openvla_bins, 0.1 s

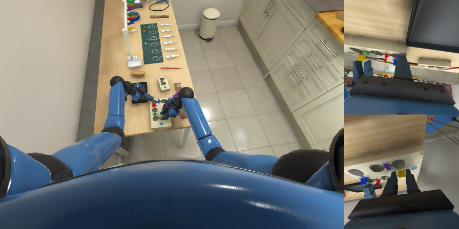R -53 7 842, -54 45 71, 14 88 -46, 25. L -131 -100 902, 70 29 66, -3 -90 43, 0. Camera 821, 0 -43 -90

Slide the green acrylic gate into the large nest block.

132 124 126 142 130 119 84 128 128 128 128 128 128 0
